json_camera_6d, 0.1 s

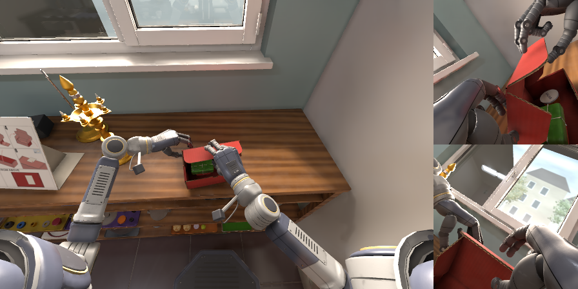R -17 37 551, -41 -18 89, -29 -90 -32, 42, tips 15 18 124, 24 75 126, 6 75 125, -10 40 66, -22 39 59. L -125 23 635, 47 38 79, -72 68 11, 33, tips 15 -22 124, 23 -72 125, 6 -69 125, -10 -41 64, -22 -40 59. Base. Head 0 50. Camera 632, 0 -64 -77
{"right": {"position": [-0.017, 0.037, 0.551], "rotation": [-0.863, 0.391, -0.320, -0.290, -0.902, -0.320], "gripper": 0.042, "thumb": [0.015, 0.018, 0.124], "index": [0.024, 0.075, 0.126], "middle": [0.006, 0.075, 0.125], "ring": [-0.010, 0.040, 0.066], "little": [-0.022, 0.039, 0.059]}, "left": {"position": [-0.125, 0.023, 0.635], "rotation": [0.503, 0.624, -0.598, -0.723, 0.683, 0.105], "gripper": 0.033, "thumb": [0.015, -0.022, 0.124], "index": [0.023, -0.072, 0.125], "middle": [0.006, -0.069, 0.125], "ring": [-0.010, -0.041, 0.064], "little": [-0.022, -0.040, 0.059]}, "base": [0.000, 0.000, 0.000], "head": [0.001, 0.872]}

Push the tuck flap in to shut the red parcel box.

{"right": {"position": [-0.020, 0.032, 0.556], "rotation": [-0.863, 0.389, -0.323, -0.283, -0.901, -0.328], "gripper": 0.042, "thumb": [0.015, 0.018, 0.124], "index": [0.024, 0.075, 0.126], "middle": [0.006, 0.074, 0.125], "ring": [-0.010, 0.040, 0.065], "little": [-0.021, 0.039, 0.059]}, "left": {"position": [-0.126, 0.024, 0.635], "rotation": [0.503, 0.625, -0.597, -0.723, 0.682, 0.106], "gripper": 0.033, "thumb": [0.015, -0.022, 0.124], "index": [0.023, -0.072, 0.125], "middle": [0.006, -0.069, 0.124], "ring": [-0.010, -0.041, 0.064], "little": [-0.021, -0.040, 0.059]}, "base": [0.000, 0.000, 0.000], "head": [0.000, 0.872]}
